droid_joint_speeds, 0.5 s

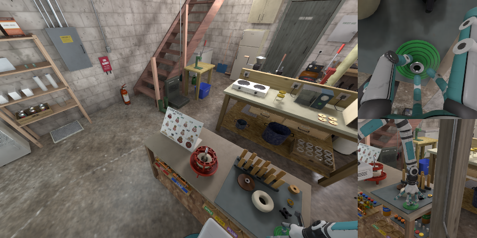R joints 25 47 120 -1 13 100, 436 -174 42, 0 0 -100, -56 -83 0, 45, tips 0 -30 147, 113 -37 129, 18 25 147, -18 25 147, -113 -37 129. Torso joints 799. Base. Camera 7 240 954, 57 49 -66, 65 -76 0

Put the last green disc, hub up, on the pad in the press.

[0.01, 0.02, -0.01, 0.07, -0.01, -0.08, 0.91, 0.000, 0.013, -0.004, -0.005, 0.000, 0.005, -0.006, -0.009, -0.004, 0.007, -0.009, -0.004, 0.003, 0.002, 0.005, 0.000, 0.000, 0.000, 0.000]
